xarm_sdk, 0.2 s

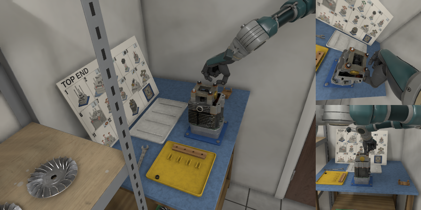R 474 -249 1013, 4 -2 -100, 95 -31 5, 8, tips 17 30 107, 18 64 108, 6 43 74, -10 40 66, -21 39 59. Base. Camera 307 493 1443, 41 -72 -57, -90 -43 -10
arm.set_servo_cartesian([473.9, -249.0, 1013.3, 177.3, 0.4, 71.7])
arm.set_gripper_position(72)
arm.move_thumb(17.3, 30.4, 106.6)
arm.move_index(17.9, 63.9, 107.8)
arm.move_middle(6.3, 43.2, 73.8)
arm.move_ring(-10.0, 40.2, 66.0)
arm.move_little(-21.1, 39.0, 59.4)
base.move(0.0, 0.0, 0.0)

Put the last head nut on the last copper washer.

arm.set_servo_cartesian([472.8, -249.0, 1023.6, 177.4, 0.5, 71.8])
arm.set_gripper_position(74)
arm.move_thumb(16.7, 29.7, 106.6)
arm.move_index(17.6, 63.9, 108.0)
arm.move_middle(6.3, 43.2, 73.6)
arm.move_ring(-10.0, 40.3, 65.4)
arm.move_little(-21.6, 39.2, 59.1)
